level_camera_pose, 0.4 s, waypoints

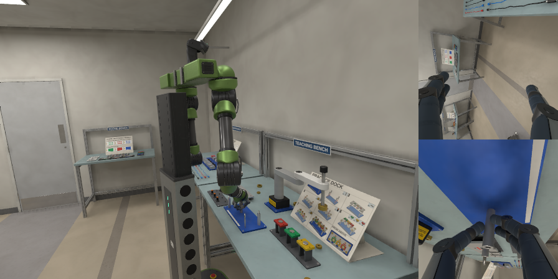R 169 648 1283, 11 85 52, -99 14 -3, 13, tips 0 -15 145, 12 11 146, -12 18 147. L -338 388 1831, -38 58 72, 27 82 -51, 126, tips 0 75 145, 12 -74 147, -12 -74 147. Base. Camera 1522, -1 16 99, 100 6 0
R542662571511585552401514497013t500500500i500500500m500500500 L415597708462558572527582449126t500500500i500500500m500500500 B500500500

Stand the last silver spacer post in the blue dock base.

R542662571511585552401514497038t500487501i500515500m500509500
